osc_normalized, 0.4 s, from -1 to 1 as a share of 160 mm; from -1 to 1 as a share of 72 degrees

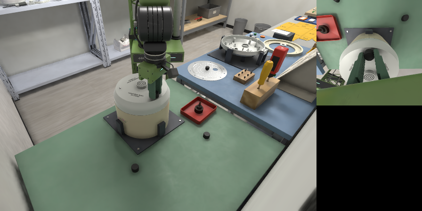R 826 4 178, 0 0 -100, 79 -61 0, 25. Base. Camera 1347 -14 585, -75 4 -66, 5 100 0

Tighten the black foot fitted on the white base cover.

[0.000, 0.000, 0.000, 0.000, 0.000, -0.296, 1.00, 0.000, 0.000, 0.000]
